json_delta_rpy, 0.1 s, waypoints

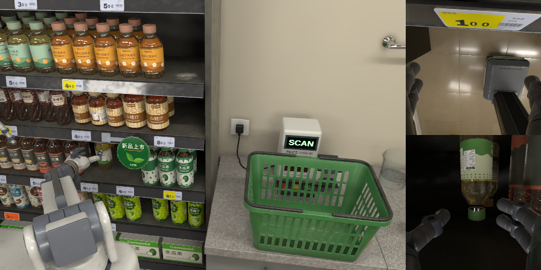R 614 74 158, 98 -3 -19, 2 100 -4, 59, tips 0 -39 145, 12 37 146, -12 37 146. L 532 415 239, 0 0 -100, 0 -100 0, 126, tips 0 75 145, 12 -74 147, -12 -74 147. Camera -427 -553 915, 85 13 -52, 15 -99 -1

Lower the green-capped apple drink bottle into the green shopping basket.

{"right": {"position": {"x": 24.2, "y": 0.6, "z": 3.9}, "rotation": {"roll": 1.3, "pitch": -6.5, "yaw": 4.9}, "index": {"index_x": 0.0, "index_y": 1.0, "index_z": 0.0}, "middle": {"middle_x": 0.0, "middle_y": 1.0, "middle_z": 0.0}}, "left": {"position": {"x": 0.2, "y": -0.3, "z": -0.3}}}
